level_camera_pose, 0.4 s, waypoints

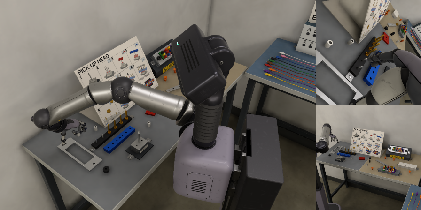R -342 861 806, 0 100 0, 62 0 78, 81, tips 13 -10 103, 20 89 104, 5 90 105, -8 34 56. Base. Camera 1833, 0 65 76, 100 0 0
R415715451500600500562500578081t500500500i500500500m500500500r500500500 B500500500

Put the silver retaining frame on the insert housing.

R415743453500600500562500579081
